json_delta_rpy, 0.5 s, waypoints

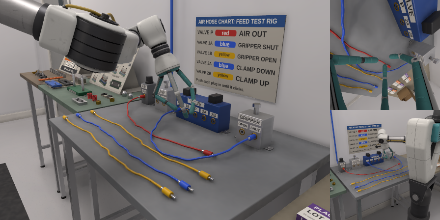R 591 -475 943, 5 -42 -91, 13 -90 42, 34, tips 0 -27 168, 19 11 199, -20 11 200. Base. Camera -113 -937 1227, 75 58 -31, 61 -79 -1

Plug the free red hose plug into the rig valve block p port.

{"arm": {"position": {"x": -51.3, "y": -96.9, "z": -14.7}, "rotation": {"roll": -0.8, "pitch": -0.4, "yaw": -15.9}, "thumb": {"thumb_x": 0.0, "thumb_y": -0.3, "thumb_z": -0.2}, "index": {"index_x": -0.1, "index_y": 0.0, "index_z": 0.1}, "middle": {"middle_x": -0.3, "middle_y": 0.1, "middle_z": 0.1}}, "base": {"forward": 0.1, "left": -0.2, "turn_left": 0.0}}
